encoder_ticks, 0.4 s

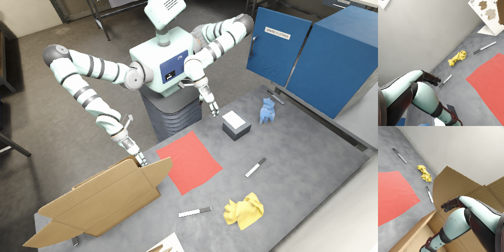R joints 23 138 -42 130 107 -19 31, 358 -431 227, 0 0 -100, 100 0 0, 81, tips 13 -10 103, 18 89 104, 3 90 105. L joints 121 31 -86 110 108 -99 137, 402 -66 277, 0 0 -100, -100 0 0, 81, tips 13 10 103, 18 -89 104, 3 -90 105. Torso joints 289. Base. Camera 822 -480 925, -50 35 -79, 65 75 -7
2314,3618,1565,3526,3269,1829,2406,81,13,-10,103,18,89,104,3,90,105,3422,2399,1069,3299,3282,923,3612,81,13,10,103,18,-89,104,3,-90,105,289,0,0,2048

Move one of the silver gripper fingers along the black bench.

2493,3670,1499,3531,3471,1724,2274,81,13,-10,103,18,89,104,3,90,105,3502,2409,1036,3319,3305,963,3618,81,13,10,103,18,-89,104,3,-90,105,248,0,0,2048
